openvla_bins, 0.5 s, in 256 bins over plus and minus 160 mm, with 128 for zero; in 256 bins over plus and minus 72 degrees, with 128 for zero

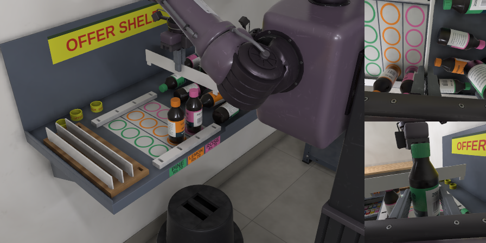R 87 -215 1348, -86 30 -41, -51 -47 72, 48. L -8 -171 1283, 2 83 55, 71 -40 58, 3. Base. Camera 743, -2 -83 -56

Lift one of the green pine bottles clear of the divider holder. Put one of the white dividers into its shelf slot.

128 128 128 128 128 128 95 130 189 169 128 128 128 1 128 128 128
